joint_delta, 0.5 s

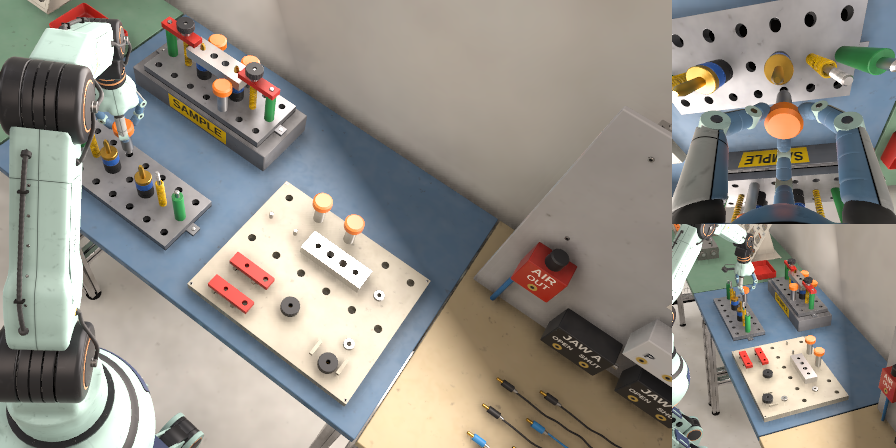R joints -38 32 89 -6 53 -12, 424 335 97, 1 0 -100, 60 80 0, 37, tips 0 -26 146, 23 14 146, -23 13 146. Torso joints 280. Base. Camera -61 -377 1149, 48 18 -86, 57 -81 16

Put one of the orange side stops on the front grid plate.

R500518504494481505485t500521490i473484484m525485486 B500500500
